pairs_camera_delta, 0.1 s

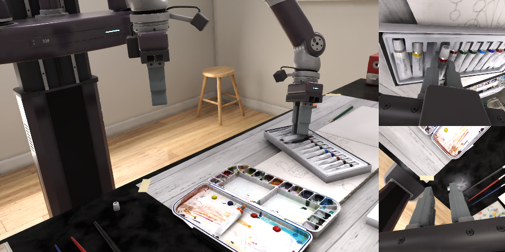R -59 -58 646, 7 92 38, 13 37 -92, 26. L 295 10 904, -10 99 2, 26 4 -96, 14. Camera 427, -7 -92 -38

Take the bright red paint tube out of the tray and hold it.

R: position x=+0 y=+0 z=+0 | L: position x=+0 y=+0 z=+0 rotation rx=+0.0 ry=+0.0 rz=+0.1 grip=-2
